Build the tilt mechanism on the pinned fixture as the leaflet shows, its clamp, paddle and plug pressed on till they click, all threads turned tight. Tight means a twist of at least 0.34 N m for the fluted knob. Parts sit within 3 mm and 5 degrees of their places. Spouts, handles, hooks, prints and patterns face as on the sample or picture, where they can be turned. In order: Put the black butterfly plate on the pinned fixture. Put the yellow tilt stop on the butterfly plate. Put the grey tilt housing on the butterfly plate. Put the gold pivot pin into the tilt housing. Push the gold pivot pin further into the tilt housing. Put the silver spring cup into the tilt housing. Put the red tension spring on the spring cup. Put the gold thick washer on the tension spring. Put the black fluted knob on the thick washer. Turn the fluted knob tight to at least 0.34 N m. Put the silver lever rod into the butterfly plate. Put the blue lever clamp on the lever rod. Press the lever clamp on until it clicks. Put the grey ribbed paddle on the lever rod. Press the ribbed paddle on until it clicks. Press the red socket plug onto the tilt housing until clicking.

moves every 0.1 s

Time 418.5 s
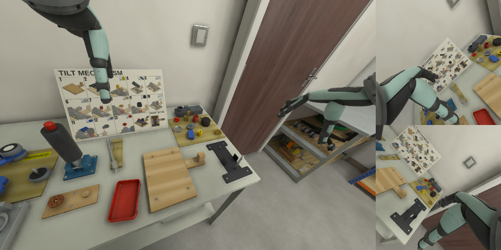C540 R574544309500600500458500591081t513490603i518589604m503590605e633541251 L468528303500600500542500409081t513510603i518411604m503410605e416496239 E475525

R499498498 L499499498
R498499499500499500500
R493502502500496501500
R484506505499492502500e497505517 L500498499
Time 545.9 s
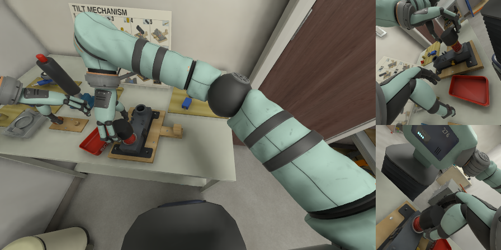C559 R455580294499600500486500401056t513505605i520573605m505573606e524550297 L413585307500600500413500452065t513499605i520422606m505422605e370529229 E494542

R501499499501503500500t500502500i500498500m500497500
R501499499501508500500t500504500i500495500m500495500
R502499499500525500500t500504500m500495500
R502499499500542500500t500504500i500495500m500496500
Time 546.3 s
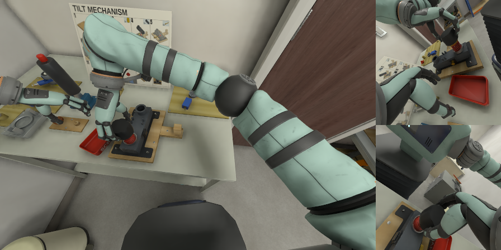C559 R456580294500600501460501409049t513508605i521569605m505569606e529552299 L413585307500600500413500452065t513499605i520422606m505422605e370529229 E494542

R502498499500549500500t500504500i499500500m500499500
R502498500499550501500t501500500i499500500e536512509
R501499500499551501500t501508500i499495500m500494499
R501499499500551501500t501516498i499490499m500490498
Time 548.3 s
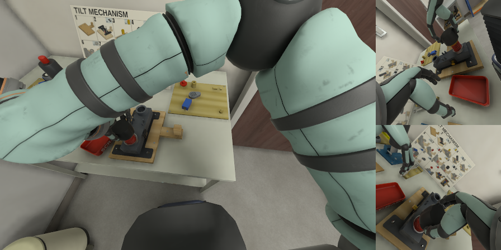C558 R455581295499600500514500599046t514510604i521568605m506568605e522516290 L413586307500600500413500452065t513499605i520422606m505422605e370530230 E494542

R502498500500492499500t500499500i500501500m500501500
R502498499500476500500t500499500i500502500m500502500e518523519
R501499499500459500500t499499500i500502500m500502500
R501499500500452500500t499498500i500502500m500502500
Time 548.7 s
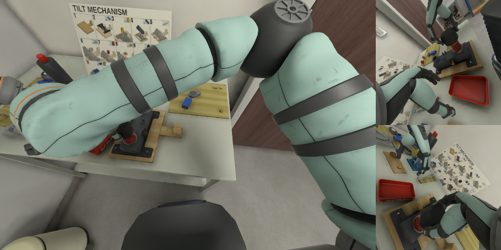C559 R455580294500600500469500595050t515508605i521571605m506571605e530524297 L413585307500600500413500452065t513499605i520422606m505422605e370529229 E494542

R501498499501451500500t499496500i500503500m500504500
R501498499501451500500t499496500m500503500
R501498499500451501500t499498500
R501499499500451501500
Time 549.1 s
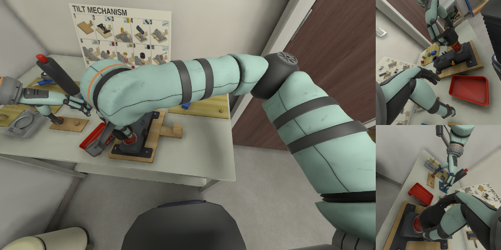C559 R455580294500600501413500549056t514504605i521573605m506574605e545543304 L412585307500600500413500452065t513499605i520422606m505422605e370529229 E494542

R501499499500451500500e514536501
R500498499500451500500t499501500
R500499499500451500500i499500500
R501499499500451500500e486517496
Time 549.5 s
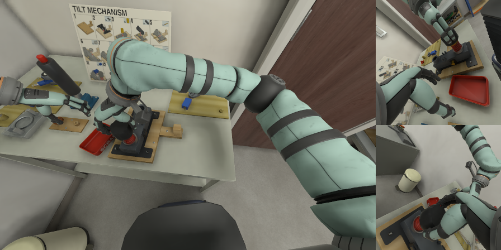C559 R455580294500600500403501476056t513505605i520573605m506574605e547556304 L412585307500600500413500452065t513499605i520422606m505422605e369529229 E494542

R502498500500454501500
R502498500500472501500
hold
R501499498501499500500
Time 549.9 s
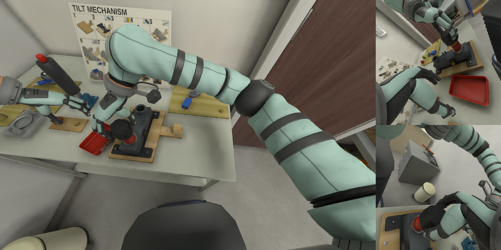C559 R455580294499600500417499444056t513505605i520573605m506574605e542558303 L413585307500600500413500452065t513499605i520422606m505422605e370529229 E494542

hold
Rt500502500i500497500m500497500
R501499500500502500500t500504500i500495500m500495500
R502498499500508500500t500504500i500495500m500495500
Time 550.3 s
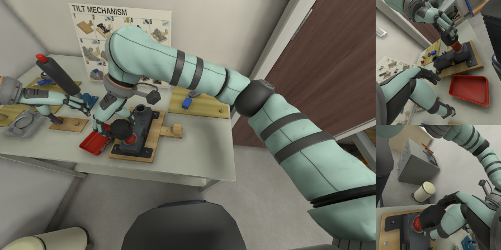C559 R455580294499600500415500447050t513507605i520570605m506570606e542558303 L413585307500600500413500452065t513499605i520422606m505422605e370529229 E494542

R502498499500524500500t500504500i500495500m500495500
R501499499500540500500t500499500i500499500m499499500
R502498499500548500500t501508500i500496500m499496499e515487504
R502498499500549500500t501517498i499492499m499492498
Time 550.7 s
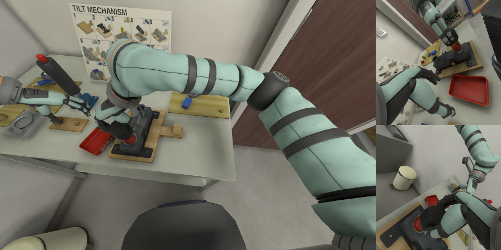C559 R455580294500600500400500505047t513510605i520570605m505570606e549554305 L412585307500600500413500452065t513499605i520422606m505422605e370529229 E494542

R501499499500549501500t501522496i499489499m500488497
R501499499500549501500i499488499
R501498499500549500500t502522496i499487498m500487497e478466495
R501498499500549500500
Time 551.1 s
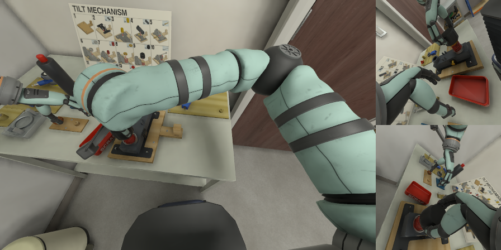C558 R455580294500600500430500572045t513511604i520569605m506569605e544540304 L412585307500600500413500452065t513499605i520422606m505422605e370529229 E494542

R501499499500549501500t501521496
R501499499500549501500t501520497i499488499m500489498
R501498499500549500500t501519497i499489499
R501498499500546500500t501518497i499490499m500491498
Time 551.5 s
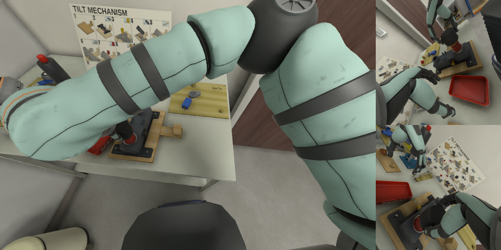C558 R455580294500600500498500600046t513510605i521568605m506568605e527521295 L413585307500600500413500452065t513499605i520422606m505422605e370529229 E494542

R501498499501528500500t501517497i498491499
R502498499501509501500t501516498m499492499
R502498499500501501500
Rt501518497m499491498
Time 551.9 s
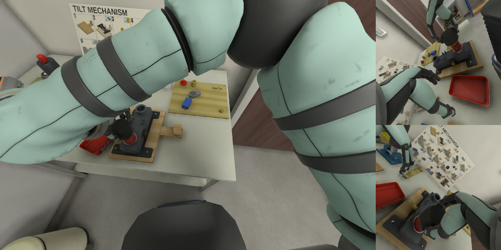C559 R455580294500600501514499599046t513509604i520568605m505568605e522515289 L413585307500600500413500452065t513499605i520422606m505422605e370529229 E494542

Rt500514499i499493500m500493499
R501499499500497500500t500505500i500498500m500498500
R501499500500492500500t500499500i500501500m500501500
R501499500500476500500t500499500i500501500m500501500e518523519
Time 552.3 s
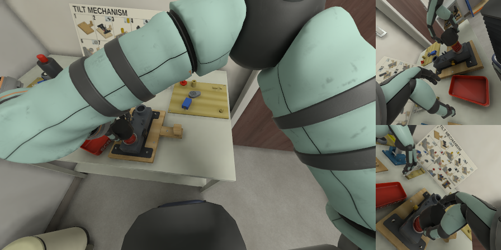C558 R455580295500600501503499600049t514508605i520569605m505569606e523516291 L413585307500600500413500452065t513499605i520422606m505422605e370530229 E494542

R500499499500459500500t500499500i500502500m500502500
R501499499500452500500t500498500i500502500m500503500
R501499499500451500500t500496500i500504500m501504500
R500498499500451501500t500497500
